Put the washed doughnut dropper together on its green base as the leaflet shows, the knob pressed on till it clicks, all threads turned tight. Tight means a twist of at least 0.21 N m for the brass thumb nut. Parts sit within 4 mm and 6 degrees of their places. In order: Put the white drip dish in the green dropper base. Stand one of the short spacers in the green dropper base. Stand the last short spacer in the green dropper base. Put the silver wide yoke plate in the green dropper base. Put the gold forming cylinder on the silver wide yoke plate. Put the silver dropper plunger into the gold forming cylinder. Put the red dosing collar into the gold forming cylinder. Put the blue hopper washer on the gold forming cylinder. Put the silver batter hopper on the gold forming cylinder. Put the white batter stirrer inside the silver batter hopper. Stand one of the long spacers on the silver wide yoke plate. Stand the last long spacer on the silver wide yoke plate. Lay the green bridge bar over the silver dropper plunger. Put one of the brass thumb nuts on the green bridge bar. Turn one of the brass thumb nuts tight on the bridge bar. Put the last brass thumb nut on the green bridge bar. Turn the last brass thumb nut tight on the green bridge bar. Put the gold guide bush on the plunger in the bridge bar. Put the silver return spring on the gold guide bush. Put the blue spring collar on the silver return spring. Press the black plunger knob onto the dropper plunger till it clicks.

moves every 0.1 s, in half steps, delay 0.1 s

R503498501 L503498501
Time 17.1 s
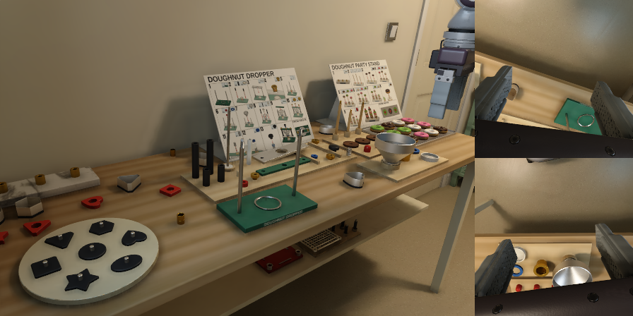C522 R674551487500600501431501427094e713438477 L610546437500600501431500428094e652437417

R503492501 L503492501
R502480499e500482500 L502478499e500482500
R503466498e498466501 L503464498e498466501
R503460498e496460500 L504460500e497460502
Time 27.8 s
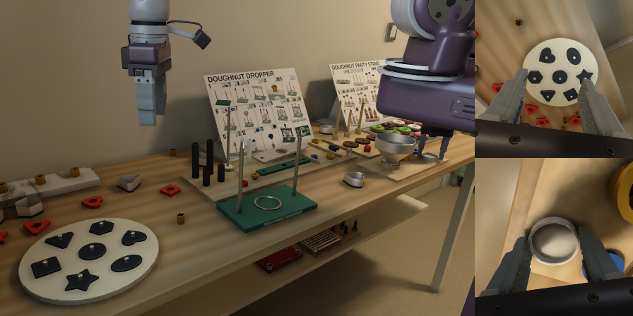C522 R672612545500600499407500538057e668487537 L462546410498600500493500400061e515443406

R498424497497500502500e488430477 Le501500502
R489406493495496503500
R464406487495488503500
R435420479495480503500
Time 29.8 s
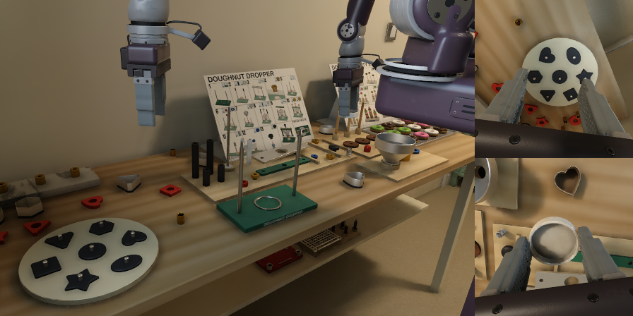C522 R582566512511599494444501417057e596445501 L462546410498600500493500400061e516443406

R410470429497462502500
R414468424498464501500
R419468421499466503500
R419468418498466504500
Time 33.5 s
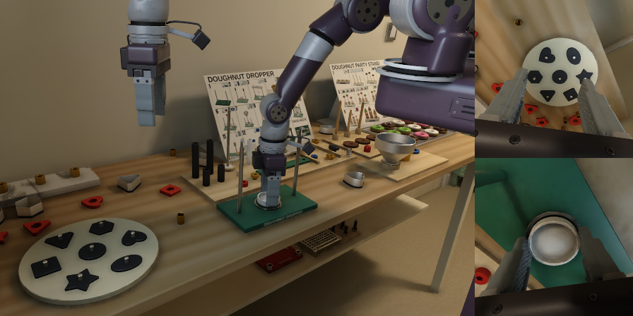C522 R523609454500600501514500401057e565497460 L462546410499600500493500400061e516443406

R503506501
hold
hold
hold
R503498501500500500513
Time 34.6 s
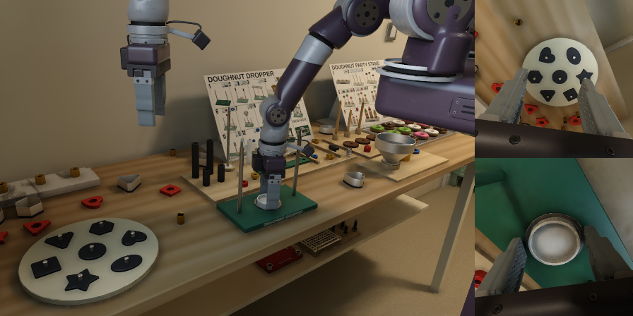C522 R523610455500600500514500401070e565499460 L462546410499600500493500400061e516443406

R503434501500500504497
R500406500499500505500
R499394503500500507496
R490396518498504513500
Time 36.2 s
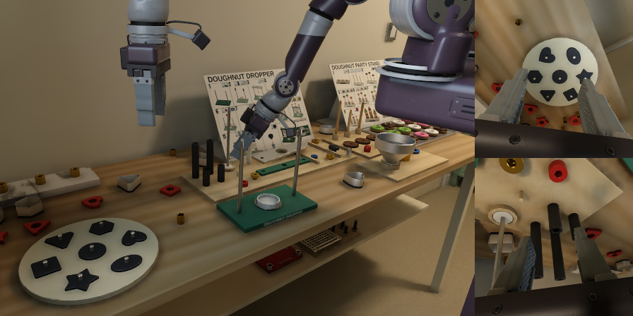C522 R501592487447585506488500401048e566483480 L462546410499600500493500400061e516443406

hold
hold
hold
R490518499500500500490
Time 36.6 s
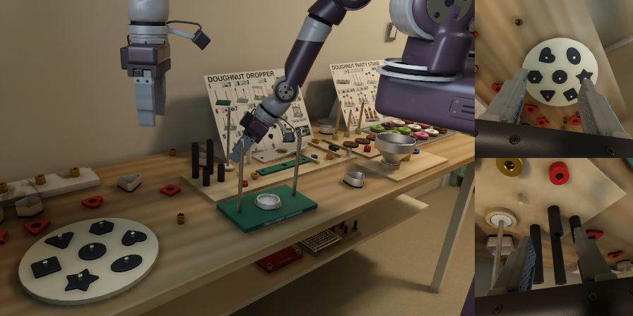C522 R500594487446584506488500401048e566486480 L462546410499600500493500400061e516443406

R477538500
R471544502
R473542502
R480532503
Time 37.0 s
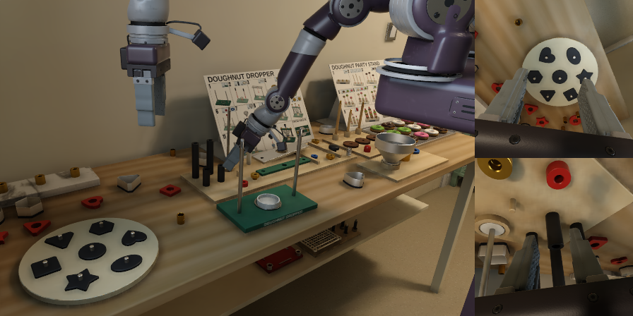C522 R494602487447584506488500401038e565495480 L462546410499600500493500400061e516443406

R489520502
R496508500
R500502500
hold
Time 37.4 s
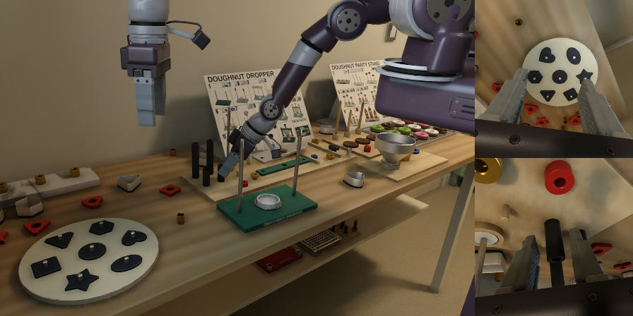C522 R492606488446584506488500401038e564503480 L462546410499600500493500400061e516443406

hold
R503498501501498502478
hold
R503498501500500500500
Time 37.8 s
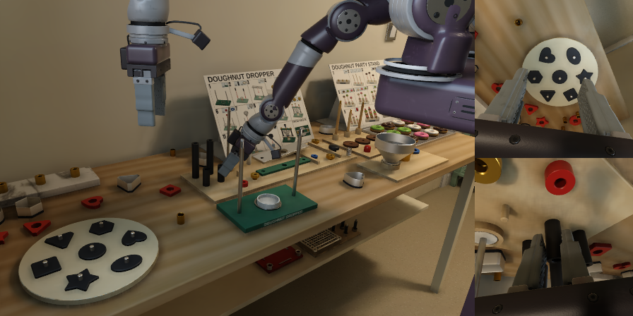C522 R492607488446584506489500401020e565503480 L462546410499600500493500400061e516443406

hold
R502496499500500500494
hold
hold
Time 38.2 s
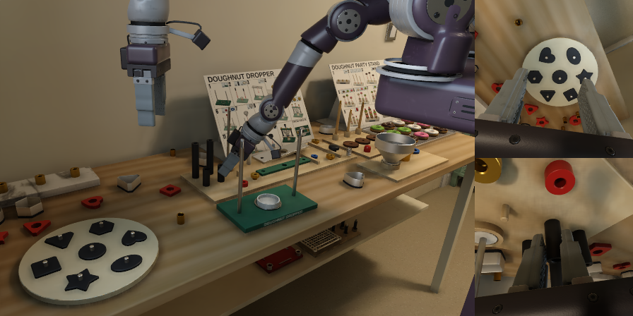C522 R492606488446584506489500401020e564503480 L462546410499600500493500400061e516443406

R503498501
hold
R503494501
R503476501
R502454499
R504428495
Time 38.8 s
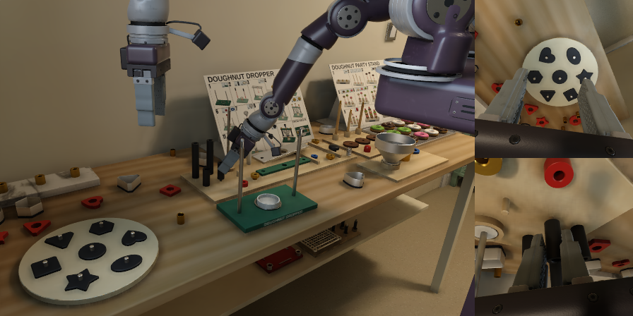C522 R492603488446584506489500401020e564501480 L462546410499600500493500400061e516443406

R506406487500498500500
R511400465499494498500
R517404443499488498500
R522414425499484498500
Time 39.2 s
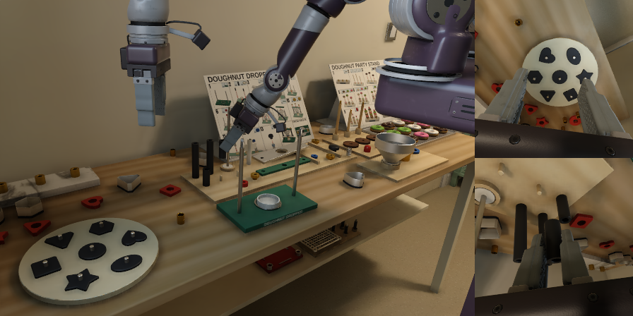C522 R493584482445584504492500400020e565483478 L462546410499600500493500400061e516443406

R525426410499482498500
R528430403500482500500
R528432403500482500500
R527434406499480498500
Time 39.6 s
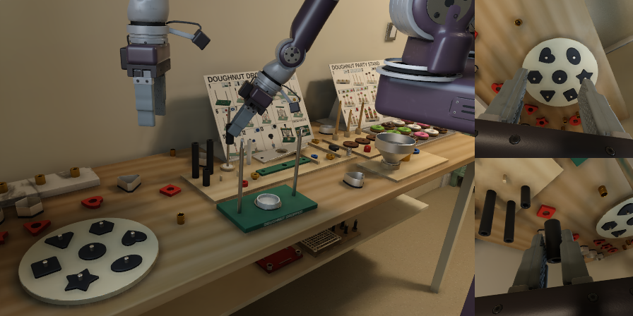C522 R499568464445584498505500400020e571466469 L462546410499600500493500400061e516443406

R524438413499482498500
R522446425500484500500
R521458438500486500500
R514480454500490500500
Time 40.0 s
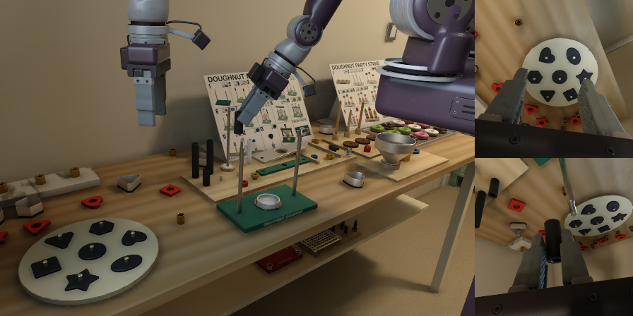C522 R504555447446584491518500402020e577454461 L462546410499600500493500400061e516443406

R508500471
R505506485500498500500
hold
hold
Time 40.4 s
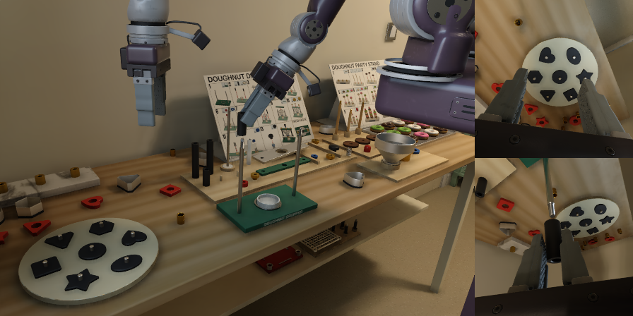C522 R505555442447584489521500402020e578453458 L462546410499600500493500400061e516443406

hold
R505500501
R505506501
R504508500
R504508500
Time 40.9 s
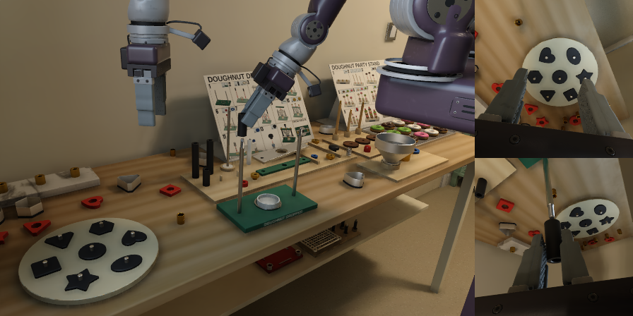C522 R505556442447584489521500402020e578453458 L462546410499600500493500400061e516443406

R504508500
R503510501
R503510501
R504508502
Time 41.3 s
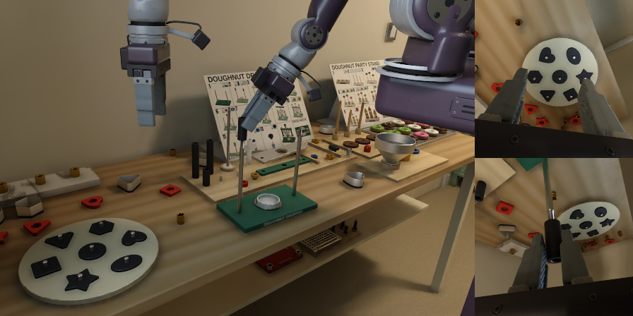C522 R506558442447584489521500402020e577455457 L462546410499600500493500400061e516443406

R503506501
R503508501
R503508501
R503508501
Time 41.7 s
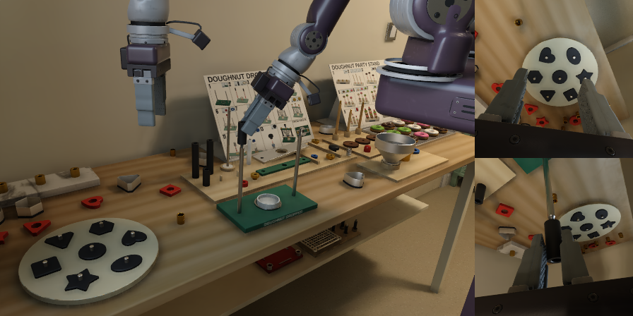C522 R506560442447584489521500402020e576457457 L462546410499600500493500400061e516443406

R504508500
R504510500
R503506501
hold
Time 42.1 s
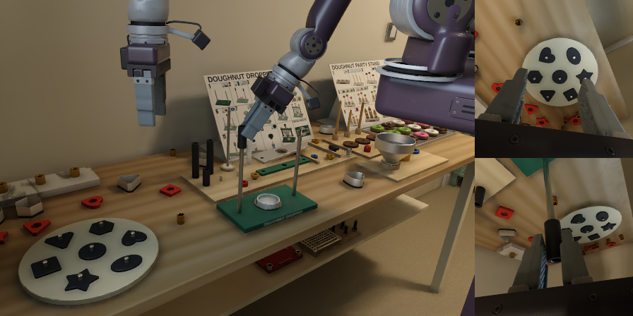C522 R506563442447584489521500402020e576459457 L462546410499600500493500400061e516443406

R503498501
hold
hold
R503518501
R503540501
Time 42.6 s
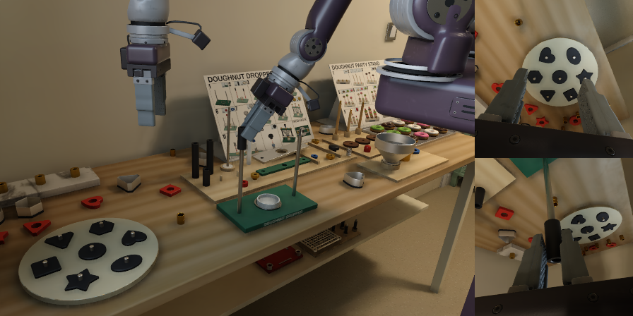C522 R505564442447584489521500402020e575459457 L462546410499600500493500400061e516443406

R503554501
R503556501
R503558501
R503556501
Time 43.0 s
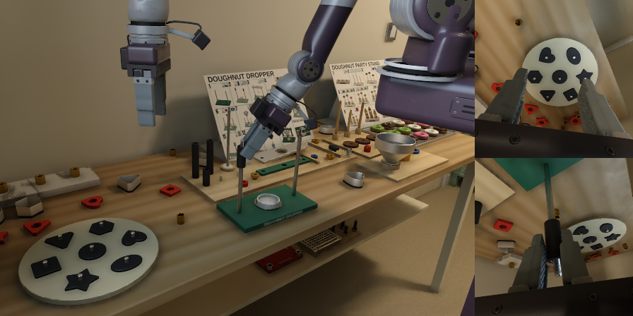C522 R505576442447584489521500402020e572468456 L462546410498600500493500400061e516443406

R503556501
R504556500
R504556500
R503556501
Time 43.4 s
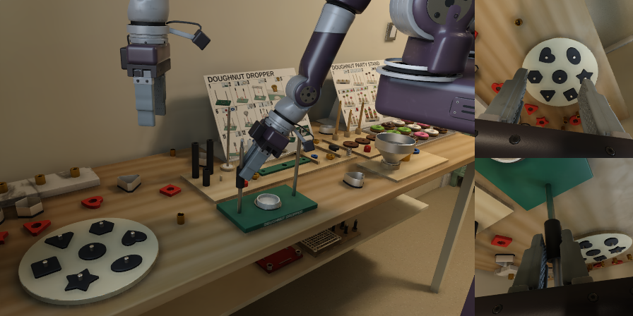C522 R505589442447584489521500402020e569479456 L462546410498600500493500400061e516443406

R503556501
R503554501
R504544500
R504530500
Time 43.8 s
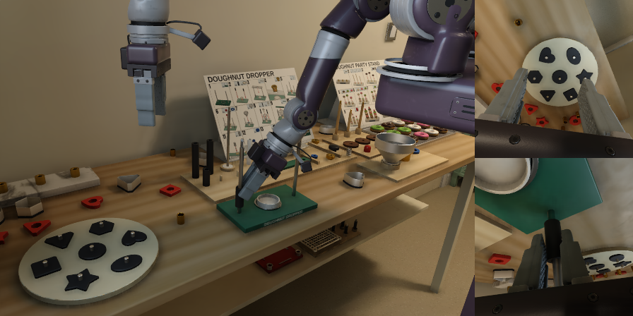C522 R505602442447584489521500402020e567491455 L462546410498600500493500400061e516443406

R503514501
R503502501
hold
hold
R503498501500500500513
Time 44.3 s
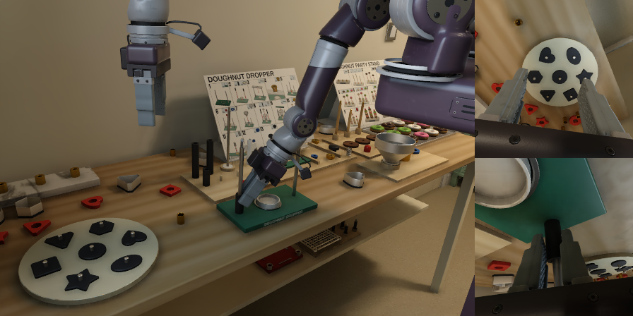C522 R505605442447584489521500402020e567496455 L462546410499600500493500400061e516443406

hold
hold
hold
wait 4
R518474503
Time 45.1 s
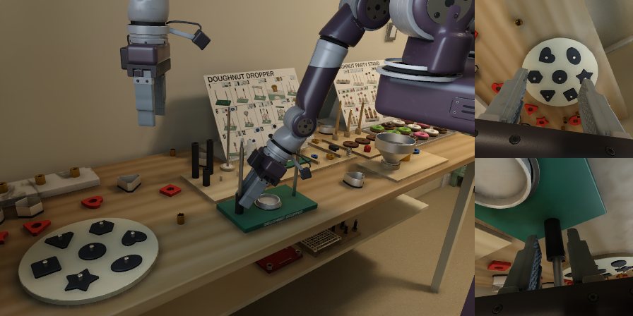C522 R505605442447584489521500402033e567496455 L462546410499600500493500400061e516443406

R532446506
R526426505
R515416502500500500503
R507400500
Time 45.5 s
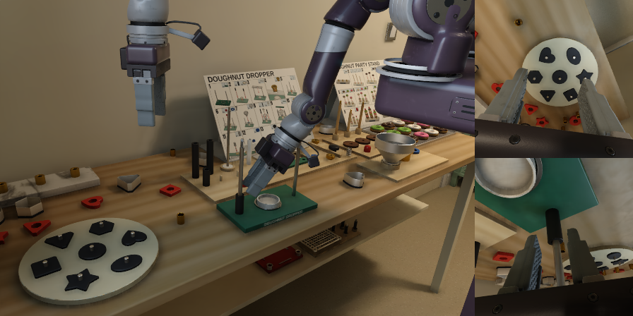C522 R509595443446584489521500402033e569484456 L462546410499600500493500400061e516443406

R503388501
R500386500
R499386503499500498503
R496396512499502498500
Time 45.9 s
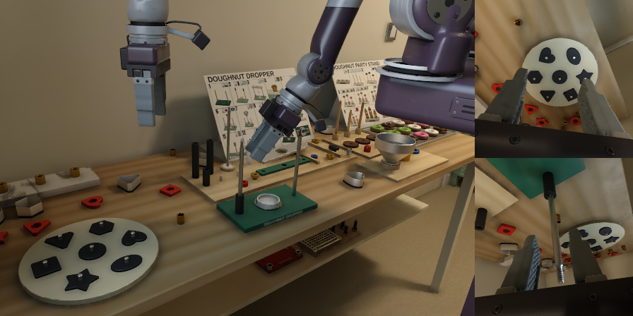C522 R510572443446584489521500402036e574464457 L462546410499600500493500400061e516443406

R491418527500506500500
R476468550500512500500
R466518570502516499504
R460550583500518500500
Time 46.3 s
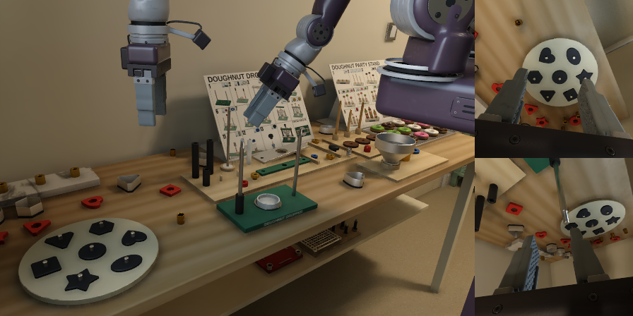C522 R508556449446584491516500401039e579453461 L462546410499600500493500400061e516443406

R458562589500518500500
R462564591500518500500
R466564586501518502503
R470566574501516502500
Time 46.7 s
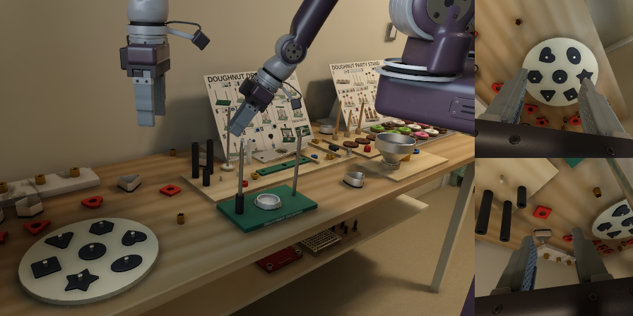C522 R498569467446584498503500400043e571466469 L462546410499600500493500400061e516443406

R477570561501512502500
R488570538
R496568516
R497554507499502503500
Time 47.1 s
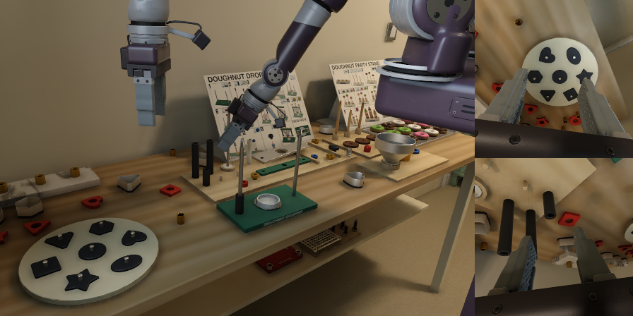C522 R492585479446584503495500400046e566482475 L462546410498600500493500400061e516443406

R493538504
R495518503
hold
R503498501
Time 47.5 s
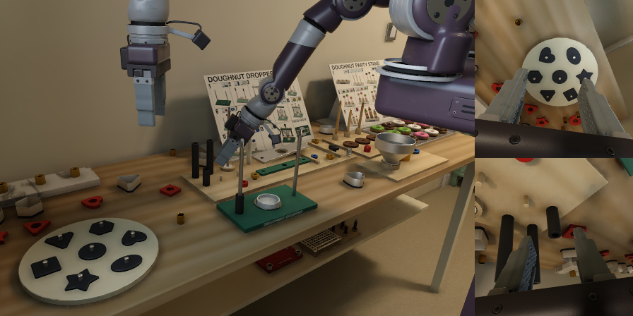C522 R490594480446584503494500400046e564492476 L462546410499600500493500400061e516443406

hold
R502502499500500500492
R489518502
R476536503e488550500 Le497502499
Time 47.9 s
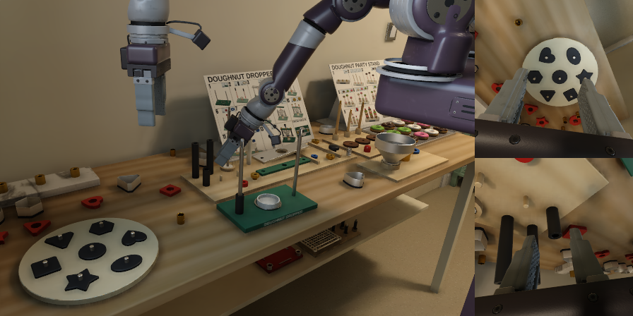C522 R489595480446584503494500400038e564492476 L462546410499600500493500400061e516443406

R472544503e484560500 Le497500499
R475542501e493564500 Le497500499
R481532500
R488520500
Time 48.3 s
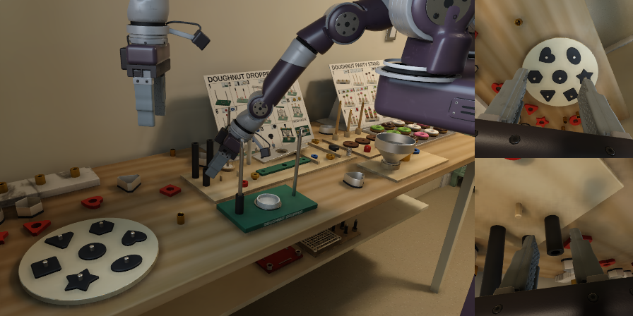C522 R483604480446584503494500400038e562504476 L462546410498600500493500400061e516443406

R496508500
hold
R503498501
hold
R503498501500500500478
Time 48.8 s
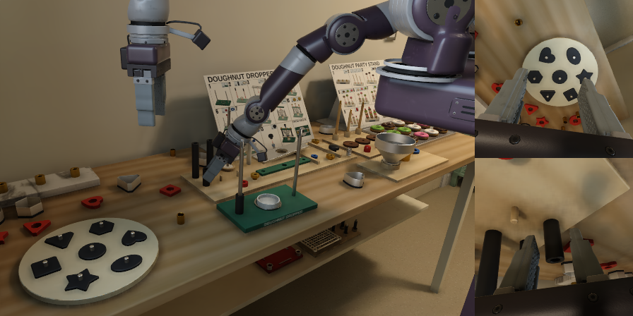C522 R482606480446584503494500400038e563510476 L462546410499600500493500400061e516443406

hold
hold
hold
hold
R503496501501500502494
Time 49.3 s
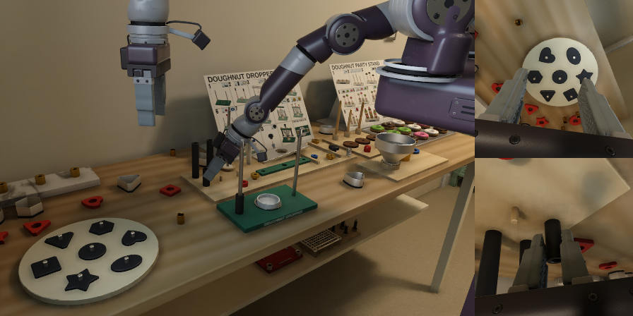C522 R482607480446584503494500400020e563510476 L462546410499600500493500400061e516443406

hold
hold
hold
R503478501
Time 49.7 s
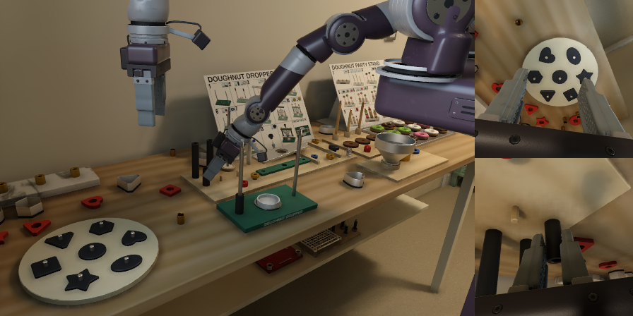C522 R481606480446584504494500400020e563510476 L462546410499600500493500400061e516443406

R504452500
R511426495
R523408491499498498500
R543404483
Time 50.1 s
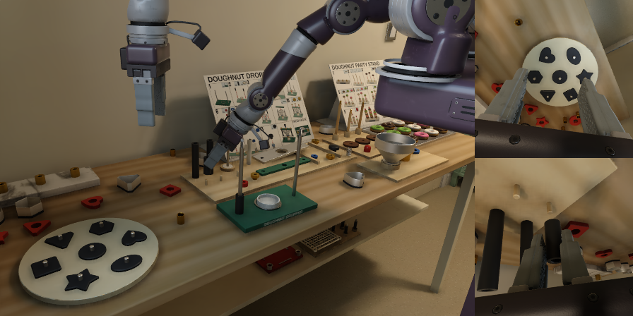C522 R483595480445583503494500400020e562499476 L462546410499600500493500400061e516443406

R564408475499496498500e512376488 Le497504499
R578416471501496497500
R586424471501494497500
R592432474
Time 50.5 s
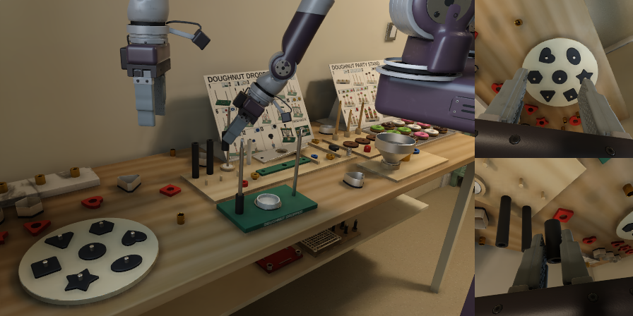C522 R497576475445584502497500400020e565472473 L462546410499600500493500400061e516443406

R599438477499496498500
R602446480499496498500
R604450479500494500500
R601454481
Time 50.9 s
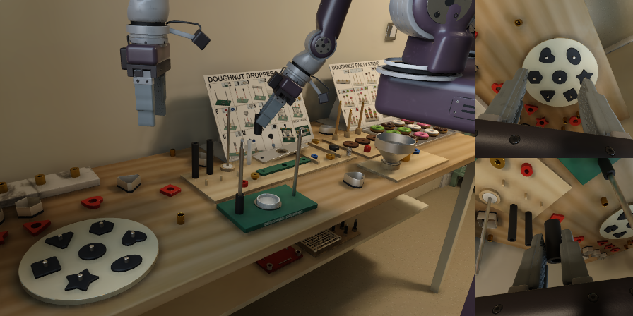C522 R519563470445584499501500400020e575453471 L462546410499600500493500400061e515443406

R593458483501496497500
R579464484501496497500
R565472488499496498500
R547492492
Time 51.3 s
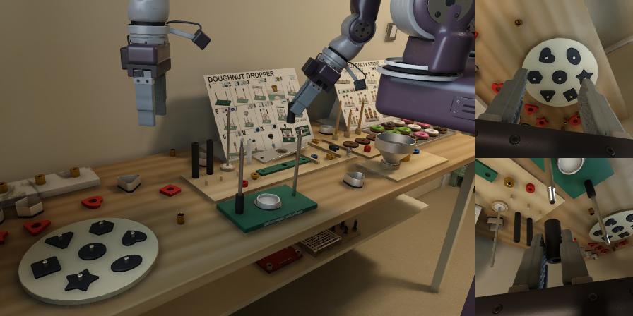C522 R537554467445584498504500400020e585441469 L462546410499600500493500400061e515443406

R529508494500498500500
R512508497
hold
hold
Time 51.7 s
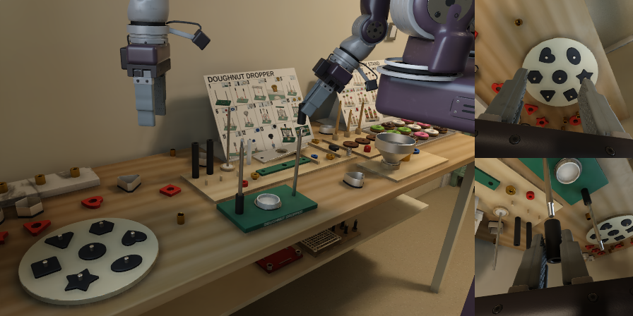C522 R542555466446584497505500400020e587440468 L462546410499600500493500400061e515443406

R504498500
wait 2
R503500501
R503506501
R504510500
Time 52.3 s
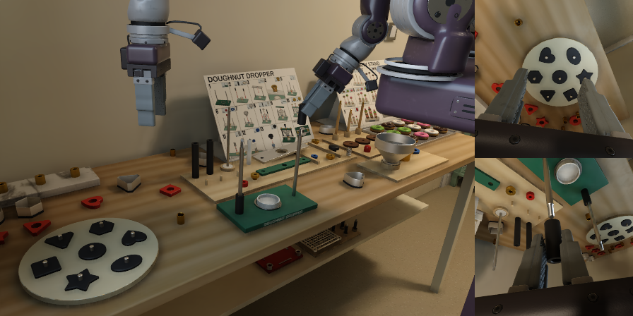C522 R542556466446584497505500400020e587440468 L462546410499600500493500400061e515443406

R504510500
R503508501
R503508501
R503508501
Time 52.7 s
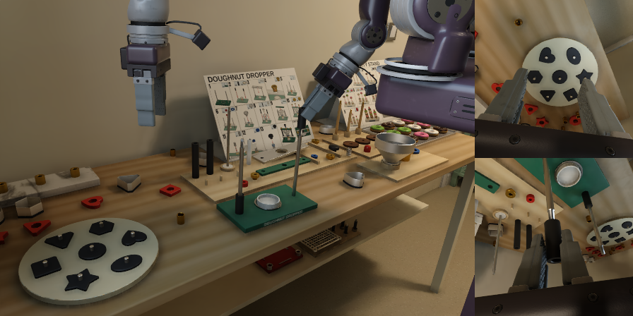C522 R542558466446584497505500400020e585442468 L462546410499600500493500400061e515443406

R504510500
R504510500
R502508499
R502508499
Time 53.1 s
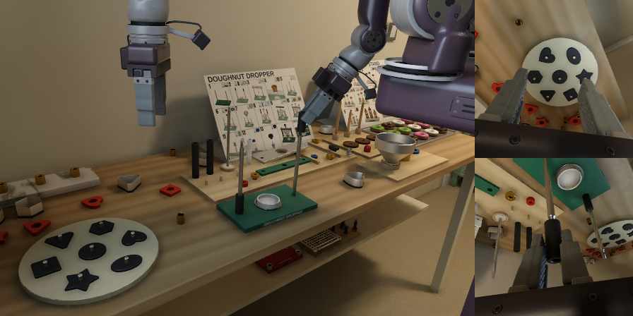C522 R542561466446584497505500400020e583444468 L462546410499600500493500400061e515443406

R503510501
R504510500
R504508500
R503506501
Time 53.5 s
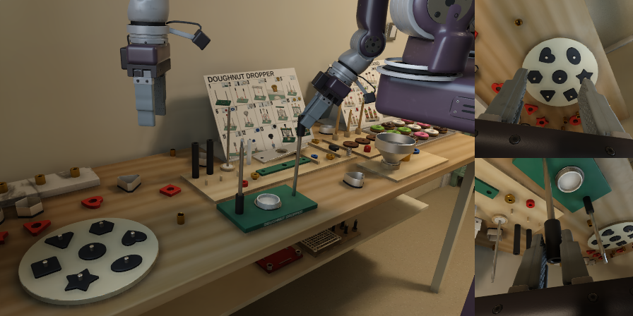C522 R542563466446584497505500400020e582447468 L462546410499600500493500400061e515443406

hold
hold
hold
R503518501
R504540500
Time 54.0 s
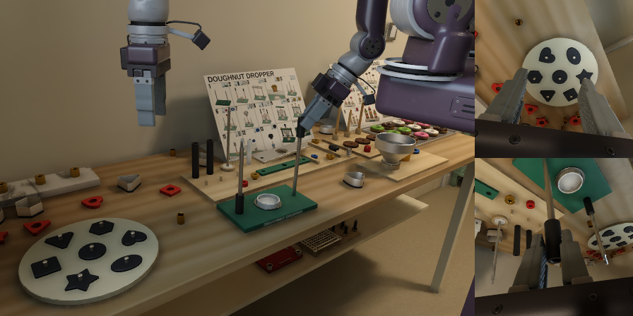C522 R542564466446584497505500400020e581448468 L462546410499600500493500400061e515443406

R504552500
R503556501
R504558500
R504558500
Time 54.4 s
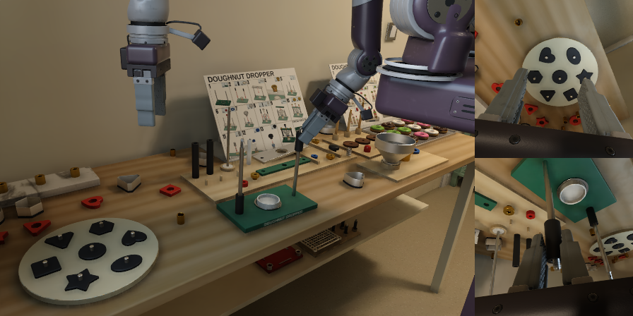C522 R542575466446584497505500400020e575458468 L462546410499600500493500400061e515443406

R504556500
R503556501
R504556500
R504556500
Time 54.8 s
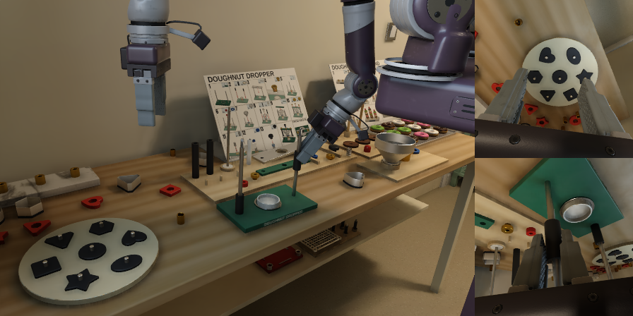C522 R542588466446584497505500400020e570471467 L462546410498600500493500400061e516443406

R504556500
R504554500
R504544500
R504532500
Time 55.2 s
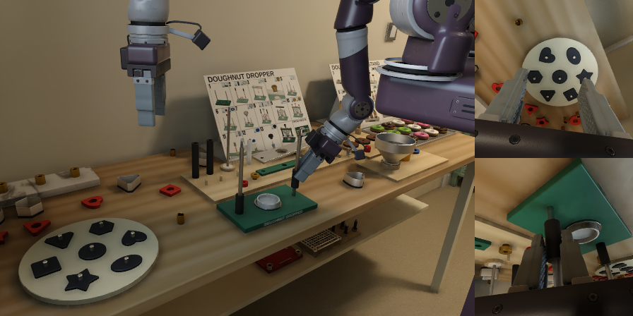C522 R542601466445584497505499400020e568485467 L462546410498600500493500400061e516443406

R504516500
hold
hold
R503498501500498500513
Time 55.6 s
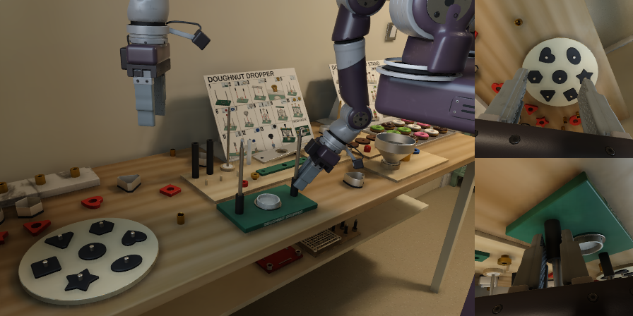C522 R542605466445584497505499400020e567489467 L462546410499600500493500400061e516443406

hold
R502498499
hold
hold
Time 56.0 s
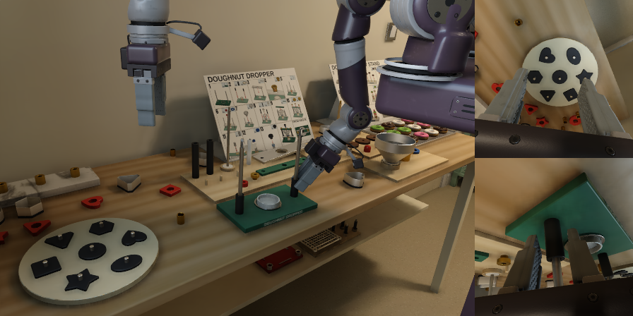C522 R542605465446584496506499400033e567489467 L462546410499600500493500400061e516443406

hold
R517476501
R531456505501500497503
R526462519505498492500
R514478538508496483507
